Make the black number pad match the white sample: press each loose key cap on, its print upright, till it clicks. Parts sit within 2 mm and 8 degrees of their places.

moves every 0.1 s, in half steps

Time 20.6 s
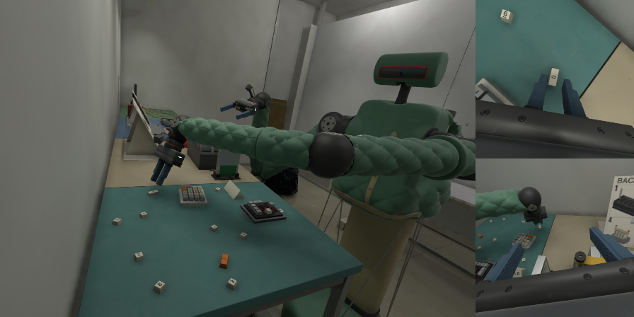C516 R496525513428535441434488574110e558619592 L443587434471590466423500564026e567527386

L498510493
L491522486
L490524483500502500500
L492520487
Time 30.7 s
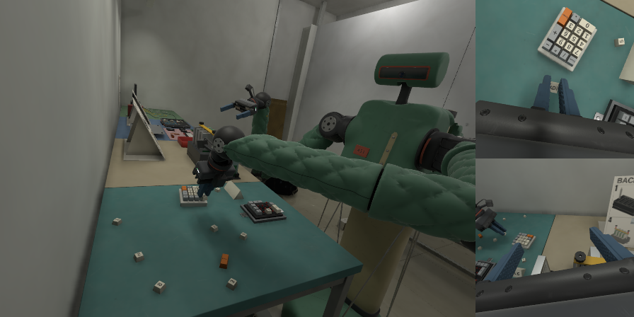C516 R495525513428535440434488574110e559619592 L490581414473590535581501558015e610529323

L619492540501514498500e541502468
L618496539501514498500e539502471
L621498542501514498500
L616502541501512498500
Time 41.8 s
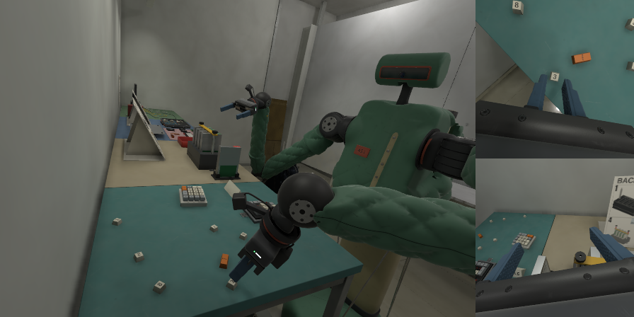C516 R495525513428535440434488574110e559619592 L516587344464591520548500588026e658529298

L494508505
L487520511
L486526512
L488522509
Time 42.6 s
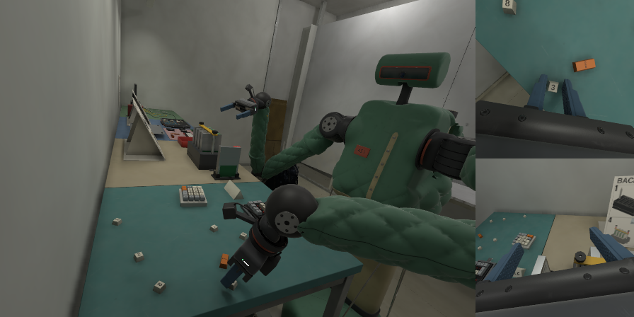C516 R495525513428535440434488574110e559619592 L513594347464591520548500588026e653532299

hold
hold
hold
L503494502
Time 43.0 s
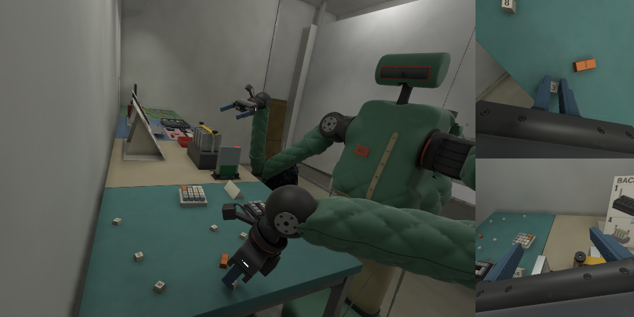C516 R495525513428535440434488574110e559619592 L513594347464591520548500588014e653532299

L508476516500494500500
L516458536500488500500
L526452566500478500500
L535454595500470500500
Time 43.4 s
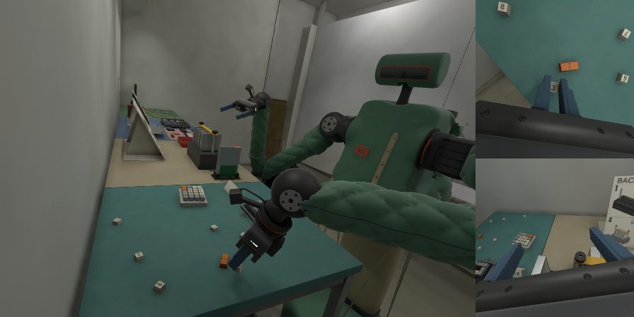C516 R495525513428535441434488574110e559619592 L515588355462591516539500592014e654529299

L540466611500466500500e470478510
L540474614500464500500e461478513
L542480615500462500500
L544486616500462500500
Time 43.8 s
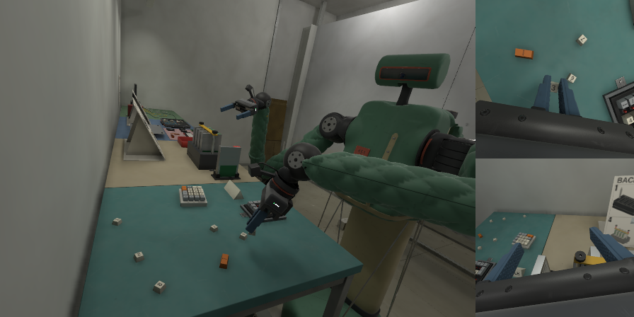C516 R495525513428535440434488574110e558620592 L524582380459591505512501599014e647524301

L542486615501462498500
L545492618501462498500
L545496618500460500500e410498545
L544500616500460500500e401500554
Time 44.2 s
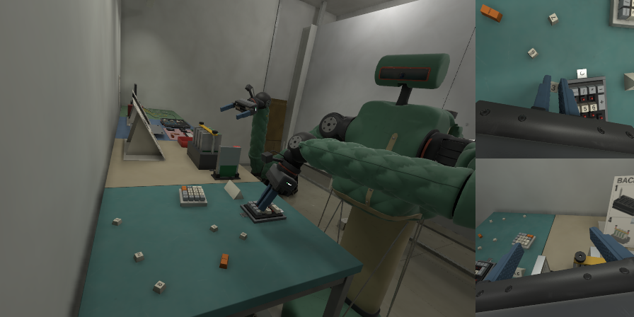C516 R495525513428535441434488574110e558619592 L533580406459591493483500599014e630523309

L541506610500464500500e403510561
L538512597500468500500e413518558
Re495502496 L529518569500478500500e436520547
L520520544500486500500
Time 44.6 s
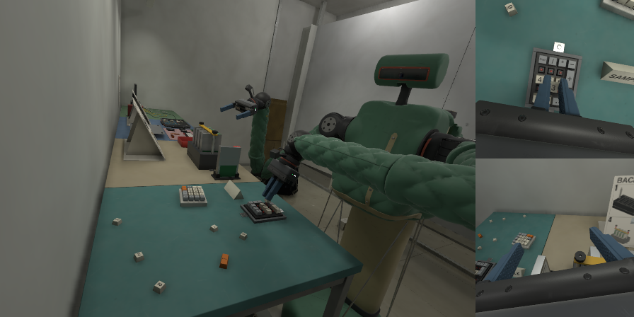C516 R495525513428535440434488574110e558619592 L540583427462591483461501592014e612525321

L510512520
L506502505
hold
hold
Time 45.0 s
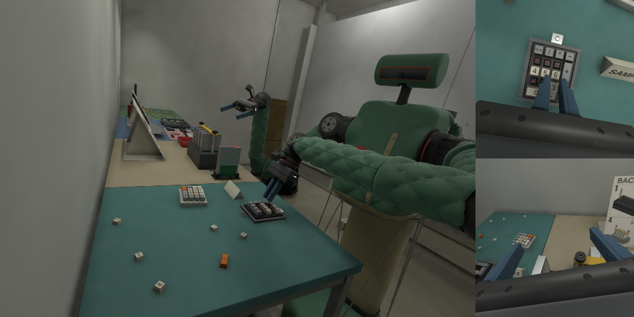C516 R496525513428535440434488574110e558619592 L541585429462591482458500591014e610526323

L498506499
L497514500
L500514500
L501512498
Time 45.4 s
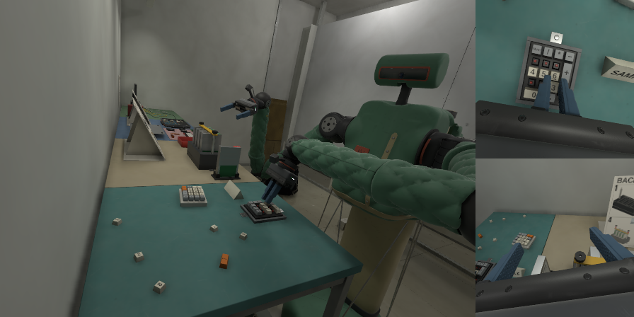C516 R495525513428535440434488574110e558619592 L541588429462591482459500591014e609528323

L503510500
L503508500
L503510500
L501512498
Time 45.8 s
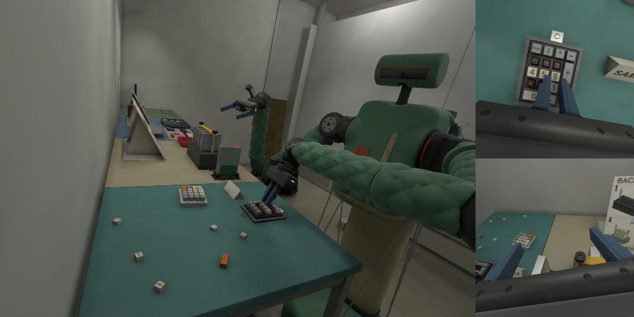C516 R496525513428535440434488574110e558619592 L541590429462591482458500591014e609529323

L501512498501502498500
hold
hold
L501510498500500500500
hold
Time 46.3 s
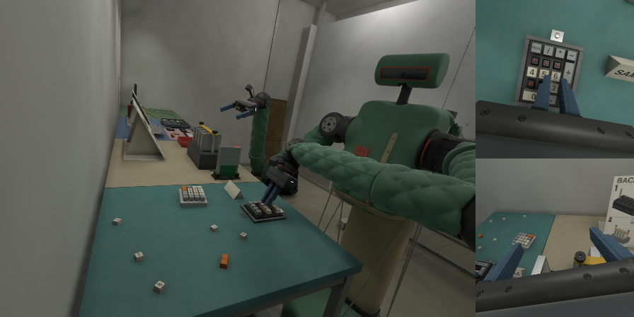C516 R495525513428535440434488574110e558619592 L541590429462591483459500591015e610530323

L501508498
L501502498
L501498498500500500510
L501496498500500500506
hold
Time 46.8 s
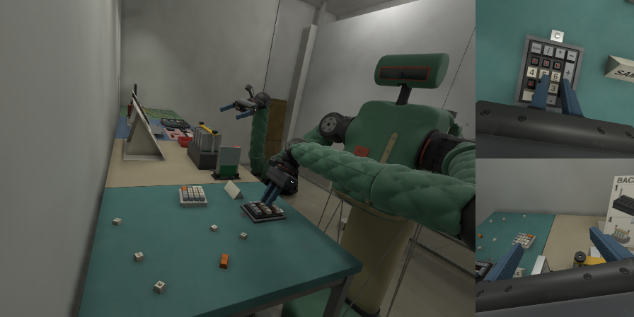C516 R495525513428535440434488574110e558619592 L541590429462591483459500591025e610530323

hold
L500494500
L488478493500502500500
L467462484499506502505e502476497
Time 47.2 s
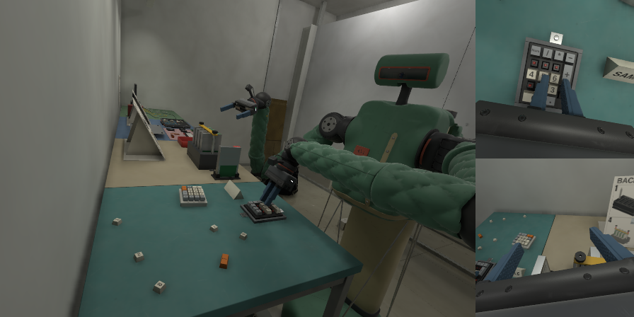C516 R495525513428535440434488574110e558619592 L539588429462591483460500591021e610529323

L437458471500512503500e505474496
L411462459500516503500e505476494
L397472451499518504500
L391480449499518504500
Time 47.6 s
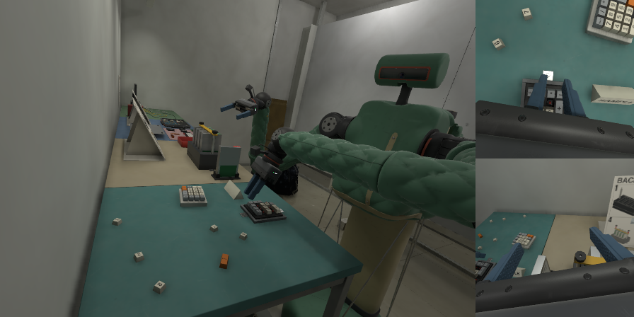C516 R496525513428535440434488574110e558619592 L521581420459590487470500595026e611523322

L390484451499518504500e490500507
L391488452499520504500e485502511
L388490450498520506500e481506516
L391496449500518507500e475512521
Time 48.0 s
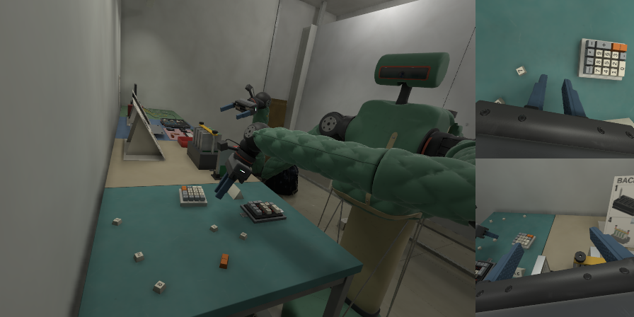C516 R495525513428535441434488574110e558619592 L496579409456589492484501599026e609522324

L391498449501518506500
L391500452499520504500
L387502451499520504500
L388504453501518506500
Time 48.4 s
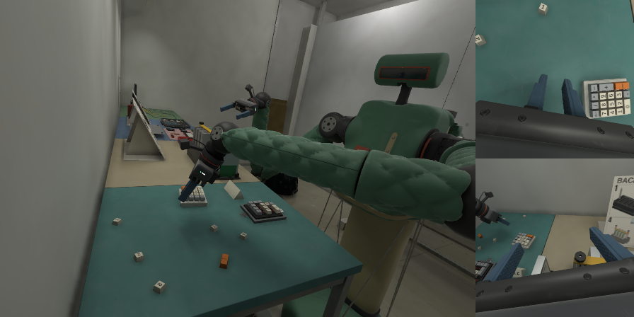C516 R495525513428535441434488574110e558619592 L471579398453588499498500600026e602525329

L390508454501518506500
L393512456500518507500
L401516459501516506500
L414518464499514504500
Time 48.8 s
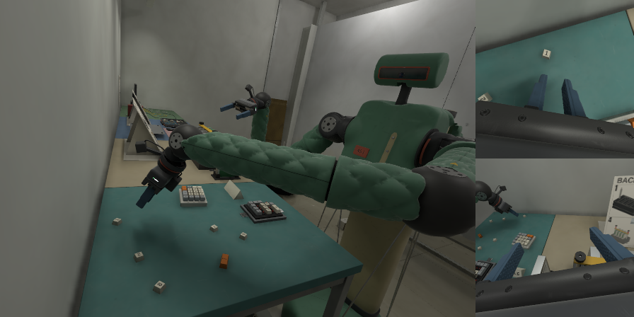C516 R495525513428535441434488574110e558619592 L447582389451587506512500599026e593530340

L435520477499510504500
L459522488
L482512494
hold
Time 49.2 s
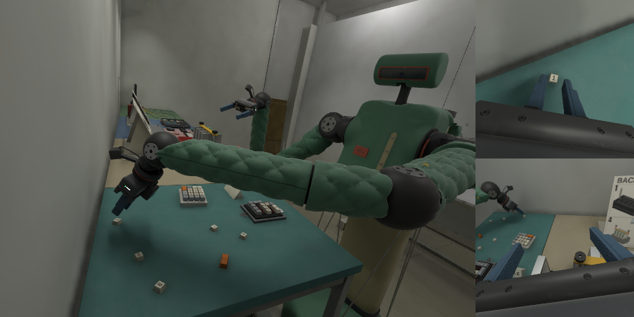C516 R495525513428535440434488574110e558619592 L436587385450586508516500599026e587534347

hold
hold
L495508504500502500500
L486520505
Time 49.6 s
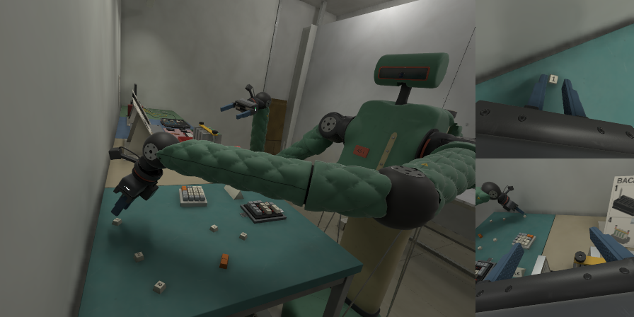C516 R496525513428535441434488574110e558619592 L435588385450586508517500599026e586535348

L485526504
L489522502
L496516502
L501508498499502502500
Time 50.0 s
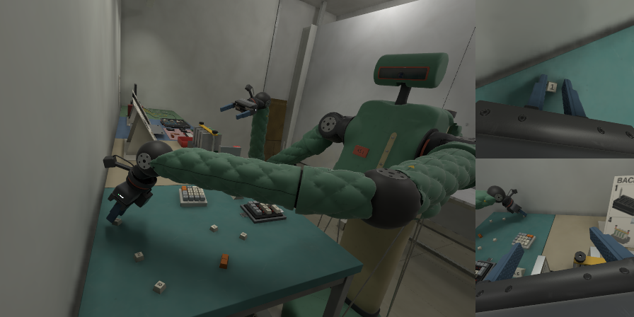C516 R495525513428535440434488574110e558619592 L432593386450586509517500599026e584538352

L502502497
L503500500500500500485
hold
hold
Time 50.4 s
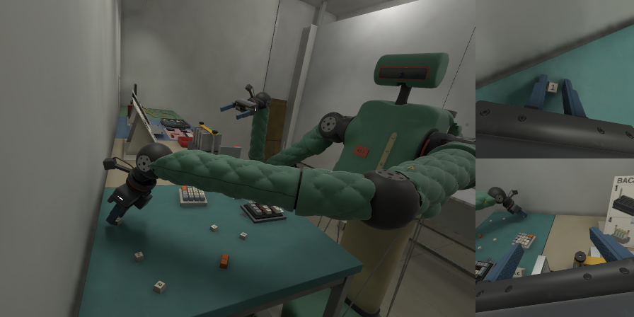C516 R495525513428535440434488574110e558619592 L432594386450586509518500598018e584538353

hold
L507492500
L522476504502498501500
L542458511502494501500
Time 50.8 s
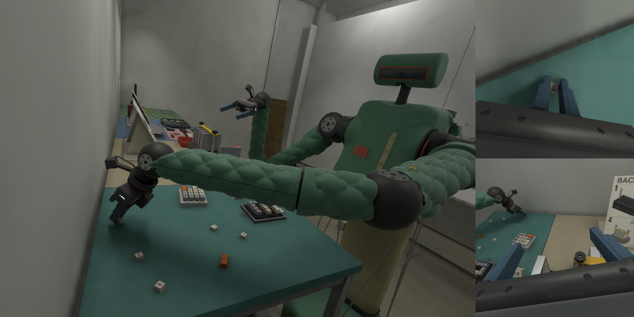C516 R495525513428535440434488574110e558619592 L434593386450586509517500599014e585537350

L573452522500488500500e532466454
L602456530500484500500e545462439
L618462535500482500500e551472438
L624472537501482498500e546484447
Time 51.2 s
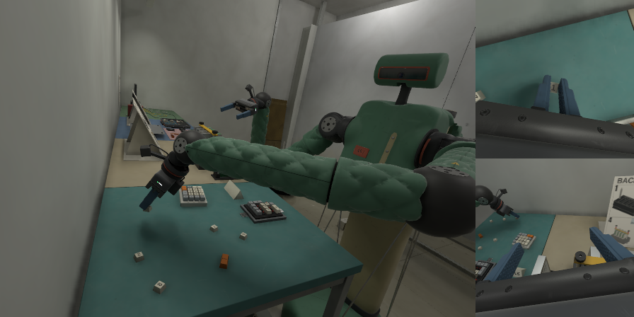C516 R496525513428535440434488574110e558619592 L453584392448585503506500600014e596529335

L625478540500482497500
L623486538500482497500
L626488538501480498500
L626488538501480498500
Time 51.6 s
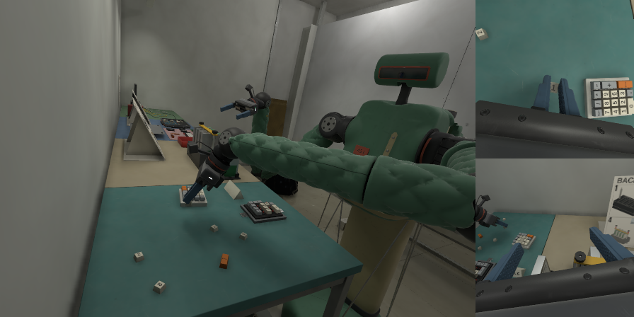C516 R495525513428535440434488574110e558619592 L480580401448585495491500600014e608525324

L626490538501482498500e532494474
L626492538501482498500e524490481
L623494538500480497500
L625500540500480497500
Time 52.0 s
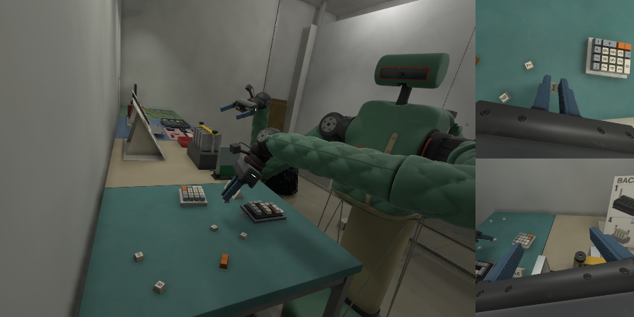C516 R496525513428535440434488574110e558619592 L508579409449585488477500597014e615523318

L624502537500482497500e513506489
Re500502497 L624506537501482498500e509508494
L616510535501482498500e502514501
Re507500500 L602516530500484497500e496518502
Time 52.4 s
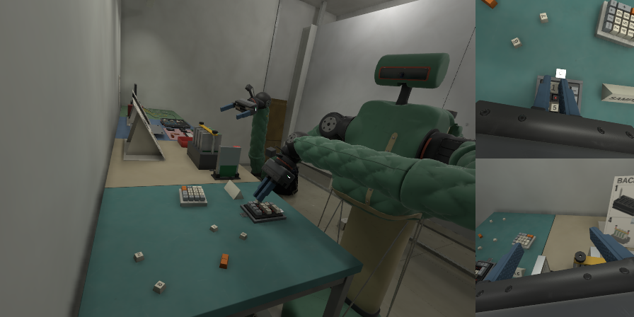C516 R495525513428535440434488574110e559619592 L533580417452586482464499593014e618524316

L578520522498488499500e492520507
L548524516500492500500e495524504
L524512508
hold
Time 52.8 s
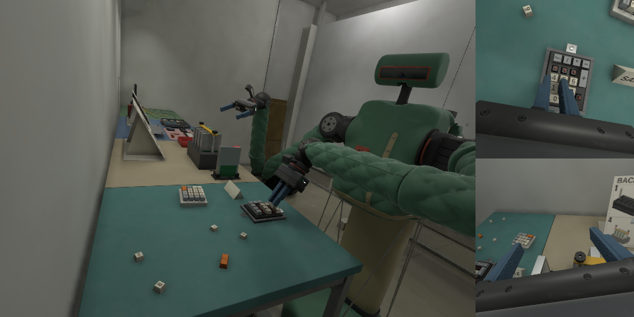C516 R495525513428535440434488574110e558619592 L545585421453586479458500591014e618527317

hold
hold
L502506501
L500516500500502500500
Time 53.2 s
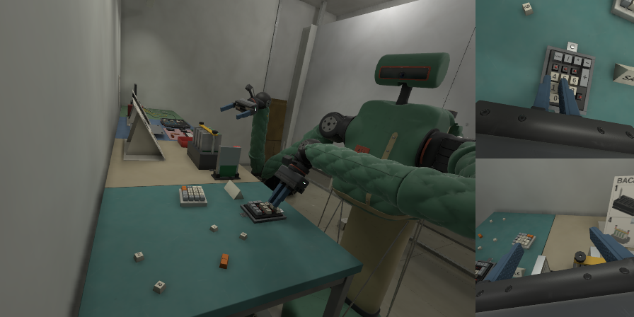C516 R495525513428535440434488574110e558619592 L545586421453586479458500591014e618528317

L501518498
L501512498
L503510500
L503508500
